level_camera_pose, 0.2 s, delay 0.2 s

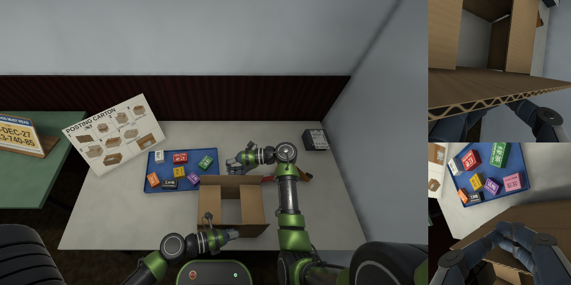R 66 746 384, -54 84 4, 83 54 -15, 0, tips 0 -4 144, 12 4 146, -12 5 146. L 70 792 149, 62 74 28, 76 -65 2, 0, tips 0 6 144, 12 -3 146, -12 -4 146. Base. Head 0 55. Camera 1019, 0 82 57, 100 0 0
R517686346446584504583554485000t500500500i500500500m500500500 L518698287562574528576435502000t500500500i500500500m500500500 B500500500 E500500

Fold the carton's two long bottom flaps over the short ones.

R517690332446584504583554485000i500499500m500499500 L518698288t500499500i500501500m500500499
